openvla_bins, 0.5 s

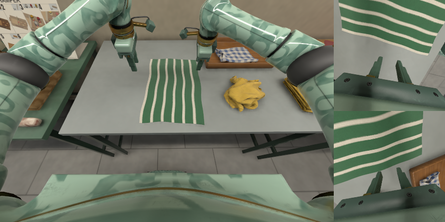R 151 -227 529, 6 29 95, 7 -95 29, 41. L -133 -194 460, 1 42 91, 0 91 -42, 38. Base. Head 0 60. Camera 1271, 0 -50 -87

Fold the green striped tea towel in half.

147 148 120 90 118 127 94 128 128 128 128 128 128 88 128 128 128 128 128
